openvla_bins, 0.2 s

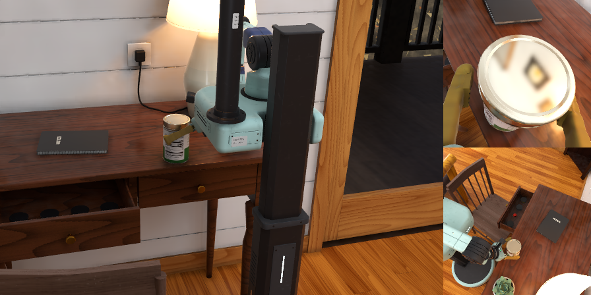R -131 -45 1862, -79 33 52, 39 -38 84, 100. Camera 991, 5 -90 -43

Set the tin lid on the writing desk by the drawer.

127 120 125 119 134 110 254
